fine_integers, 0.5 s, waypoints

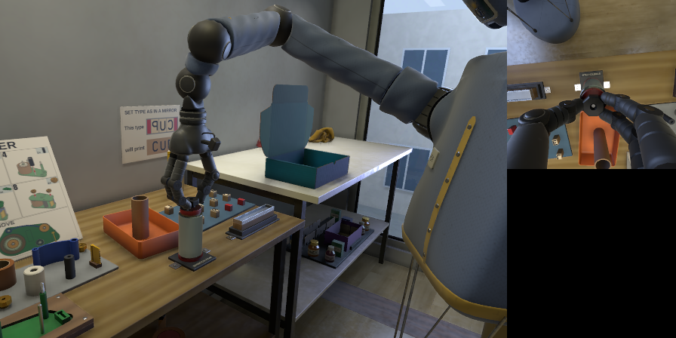R 698 -3 160, 0 0 -100, 60 80 0, 25, tips 0 -23 176, 15 25 178, -15 23 178. Camera 460 765 438, 12 -96 -25, -99 -13 5
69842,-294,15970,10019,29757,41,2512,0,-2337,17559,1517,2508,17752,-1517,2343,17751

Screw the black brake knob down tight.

69628,-50,15953,20415,23884,-56,1288,0,-2458,17565,1517,2608,17755,-1517,2439,17752
